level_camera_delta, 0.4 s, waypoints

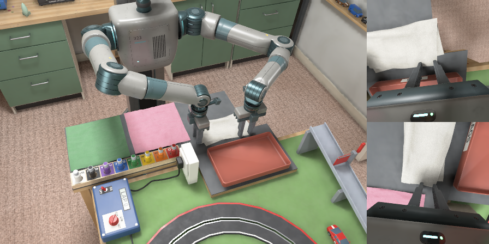R 76 1117 900, 0 100 0, 32 0 -95, 31. L 292 1117 931, 0 100 1, 94 0 33, 37. Camera 1130, 1 75 66, 100 -1 0

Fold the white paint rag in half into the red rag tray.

R500503500500500501496 L500503500500500500494
